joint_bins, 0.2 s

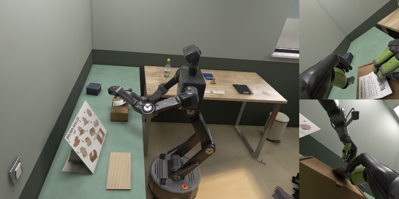R joints 32 25 -69 108 -57 -68 86, 536 -41 119, 87 3 -49, 49 2 87, 0, tips 15 41 123, 23 52 124, 6 53 125, -10 43 56, -22 42 51. L joints 70 18 -64 65 97 -45 -37, 624 -41 160, 16 -37 -92, -37 84 -40, 21, tips 15 -29 124, 21 -64 125, 4 -64 125, -12 -65 122, -27 -67 109. Torso joints 459. Base. Camera 357 1644 1130, -1 -87 -50, -100 -4 9

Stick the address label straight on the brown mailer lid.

128 128 128 128 128 128 128 0 128 128 128 128 128 128 128 128 128 128 128 128 128 128 128 123 121 130 116 129 130 117 55 128 128 128 128 128 128 128 128 128 128 128 128 128 128 128 128 128 128 128
